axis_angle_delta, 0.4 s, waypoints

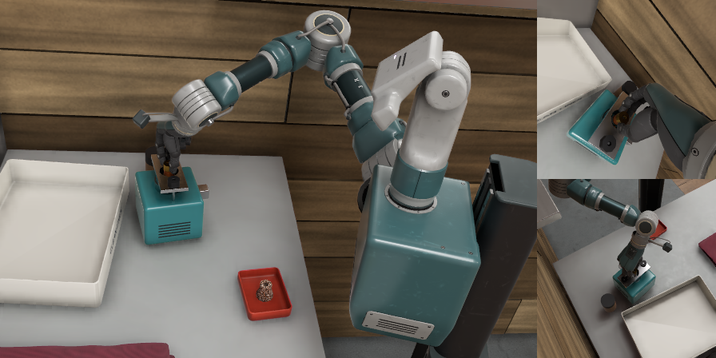R 520 -262 171, -1 3 -100, 60 -80 -3, 16, tips 14 27 124, 24 59 125, 5 58 124, -10 40 61, -21 39 55. Base. Camera 183 781 953, 9 -80 -59, -98 -19 11

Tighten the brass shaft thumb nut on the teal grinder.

position: -0.3 -0.2 -0.1; rotation: -0.02 0.03 -1.00 52.2; gripper: 0.1; thumb: 0.3 1.7 -0.5; index: -0.2 -0.8 -0.2; middle: 0.0 -0.5 -0.2; ring: 0.0 0.1 -0.2; little: 0.0 0.1 -0.3
base: 0.0 0.0 0.0
